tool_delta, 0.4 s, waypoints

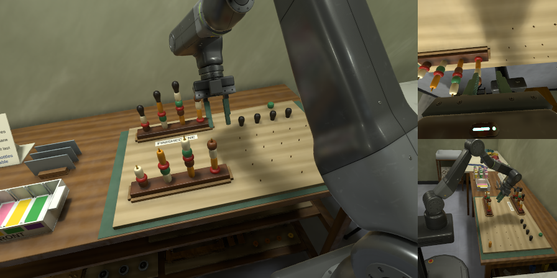R -2 362 539, 9 87 -49, 98 0 18, 39. Base. Camera 533, -6 61 79, 100 9 0

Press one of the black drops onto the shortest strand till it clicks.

R615615473500500500500 B500500500
